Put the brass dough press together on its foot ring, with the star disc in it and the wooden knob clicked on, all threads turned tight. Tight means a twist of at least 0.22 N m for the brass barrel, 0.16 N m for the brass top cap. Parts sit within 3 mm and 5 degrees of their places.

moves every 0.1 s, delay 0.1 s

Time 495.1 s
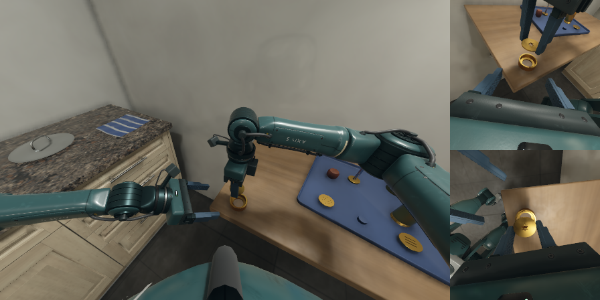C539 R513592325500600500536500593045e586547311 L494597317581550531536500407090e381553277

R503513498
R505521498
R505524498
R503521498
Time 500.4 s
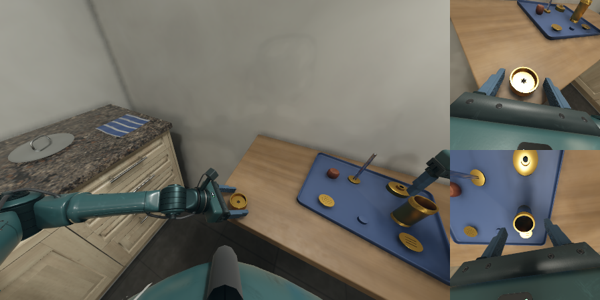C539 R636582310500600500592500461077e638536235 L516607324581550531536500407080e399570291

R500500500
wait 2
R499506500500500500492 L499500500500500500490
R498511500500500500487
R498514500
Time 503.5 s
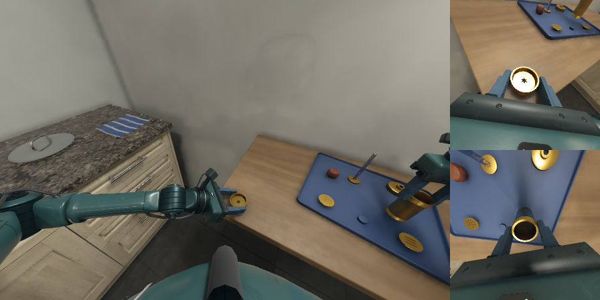C539 R626584311501600499597499476050e638536236 L516607324581550531536500407057e399570291

R449496506500482501500
R448496506500481501500
R448496506500481501500e498505530
R448496507500482501500e495502534 Le500500500
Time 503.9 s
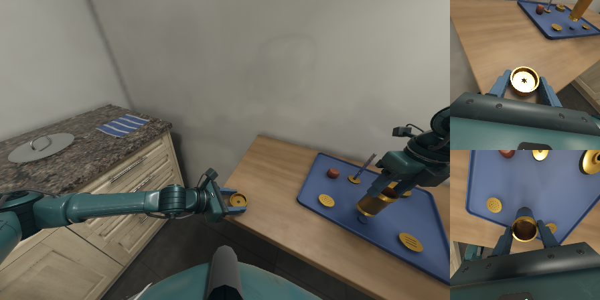C539 R605582313500600500600500503050e638538245 L516607324581550531536500407057e399570290

R449496506500482500500
R449495506500482500500
R448496506500482501500
R448496507500481501500
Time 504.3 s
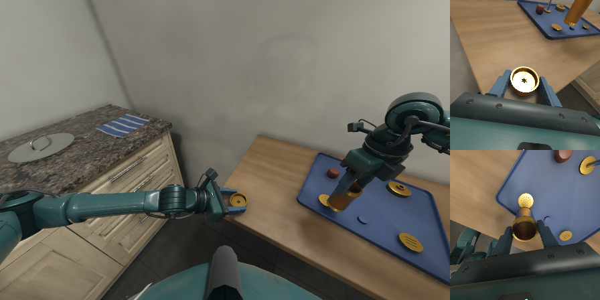C539 R583580316501600500596499529050e635540260 L516607324581550531536500407057e399570290

R448496506500481501500
R449496506500482501500
R448496506500482500500e472498544
R449495506500481500500
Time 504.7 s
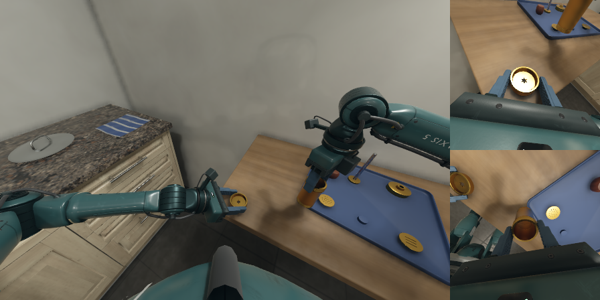C539 R562579318500600500584500554050e626541279 L516607324581550531536500407057e399570290

R449495506500481501500
R449496506500482501500
R449496506500482501500
R449496506500482500500
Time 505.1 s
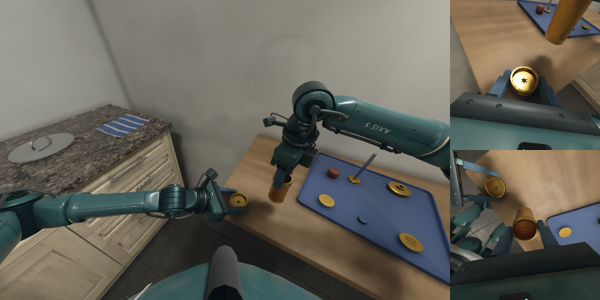C539 R540578321501600500567500575050e612541296 L516607324581550531536500407057e399570290

R449496506500482500500e456493528
R451497506500482501500e458484522
R462505505501484501500e471490514
R476513503501488501500e481499508
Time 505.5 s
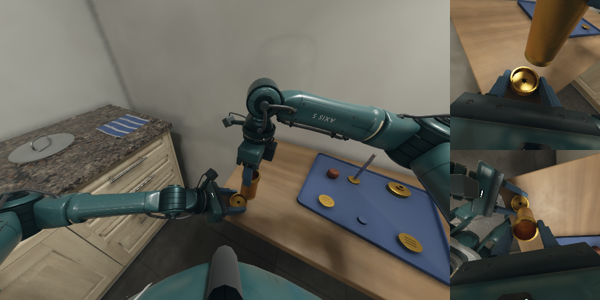C539 R519577324501600499545500589050e593538308 L516607324581550531536500407057e399570290

R489517501500493501500
R497515500
R500510499
hold
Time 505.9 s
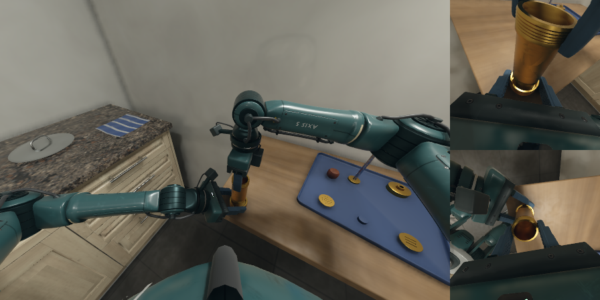C539 R515584324500600499537501593050e588539310 L516607324581550531536500407057e399570290

hold
R500499500
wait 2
R500502500
R501504499
R501505499
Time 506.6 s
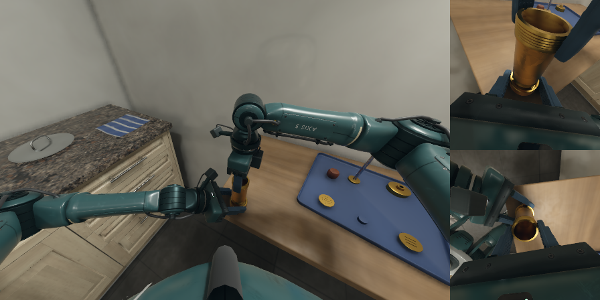C539 R515585324500600499537500593050e588540310 L516607324581550531536500407057e399570290

R500505500
R500506500
R500505500
hold
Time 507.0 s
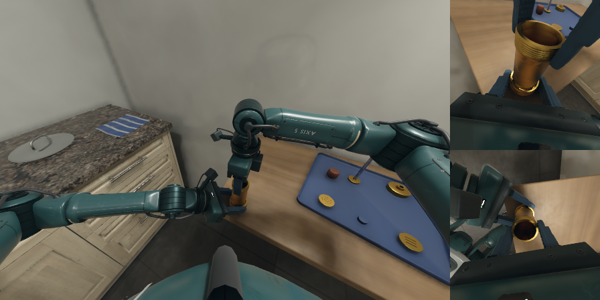C539 R515587324500600499537501593050e589541310 L516607324581550531536500407057e399570290

hold
R500499500
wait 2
R500502500
R500504499
